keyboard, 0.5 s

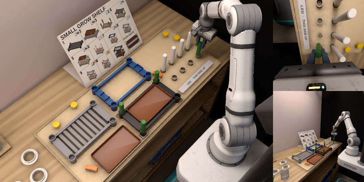R 325 1155 1047, 0 100 0, -77 0 63, 21. Base. Camera 1286, 0 83 55, 100 0 0

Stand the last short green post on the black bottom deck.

> a52 r14 s105 x12
